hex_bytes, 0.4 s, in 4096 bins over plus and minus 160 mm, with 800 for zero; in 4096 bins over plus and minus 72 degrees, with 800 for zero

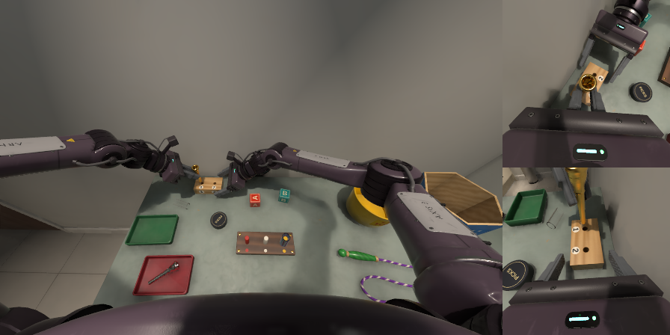R -130 567 391, -79 62 0, 0 0 100, 85. L -210 499 387, 56 78 26, 43 0 -90, 14. Base. Camera 600, 0 76 64, 100 0 0

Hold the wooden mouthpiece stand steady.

7F480486080080080039F7EE80883A800800800FFF800800800
